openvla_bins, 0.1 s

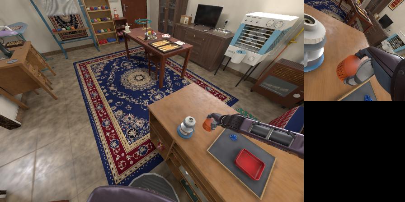R 360 140 623, 0 67 74, 13 -74 66, 61, tips 12 2 104, 20 76 105, 5 76 105, -9 36 47, -18 35 43. Base. Camera 674, 0 -66 -75

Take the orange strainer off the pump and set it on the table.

130 136 138 130 129 130 144 128 128 128 128 128 128 128 128 128 128 128 128 128 128 128 128 128 128
